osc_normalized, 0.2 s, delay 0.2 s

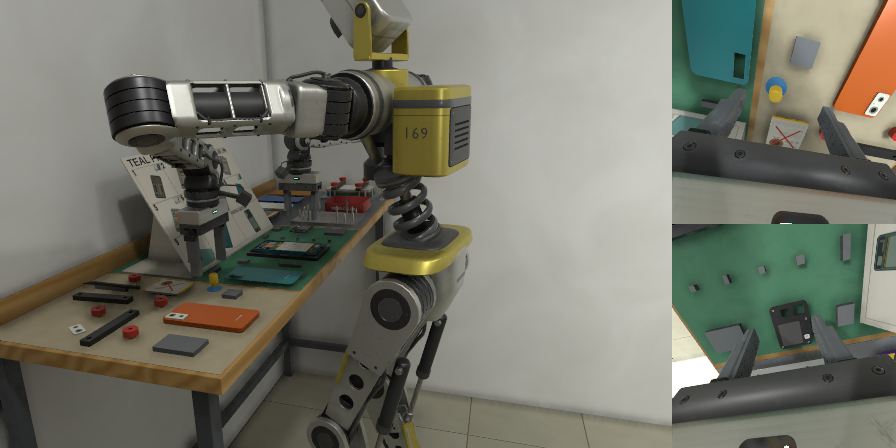R 370 -176 54, 0 1 -100, 98 21 0, 64. L 313 256 64, 0 0 -100, -22 98 0, 87. Base. Camera -411 991 410, 48 -84 -27, -87 -49 -3

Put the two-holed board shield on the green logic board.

[0.004, -0.003, -0.004, 0.000, 0.000, 0.000, -0.16, 0.000, 0.000, 0.000, 0.000, 0.000, 0.000, -0.59, 0.000, 0.000, 0.000]
